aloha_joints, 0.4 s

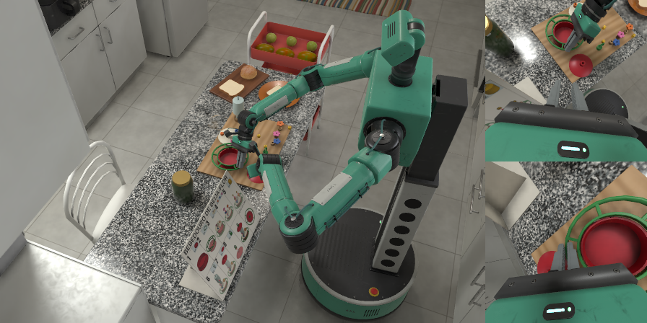R joints 52 18 -73 76 -106 58 -6, 618 49 58, 3 55 -84, 80 -52 -31, 6. L joints 79 62 -101 125 -119 42 20, 510 183 200, 35 -45 -82, -79 -62 1, 22. Torso joints 714. Base. Camera 212 1365 1647, 19 -63 -75, -96 -27 -1
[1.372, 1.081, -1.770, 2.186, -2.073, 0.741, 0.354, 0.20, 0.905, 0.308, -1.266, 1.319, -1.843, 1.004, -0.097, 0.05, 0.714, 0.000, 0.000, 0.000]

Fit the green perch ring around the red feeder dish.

[1.372, 1.081, -1.770, 2.186, -2.073, 0.741, 0.355, 0.20, 0.893, 0.299, -1.270, 1.294, -1.844, 0.989, -0.116, 0.00, 0.714, 0.000, 0.000, 0.000]
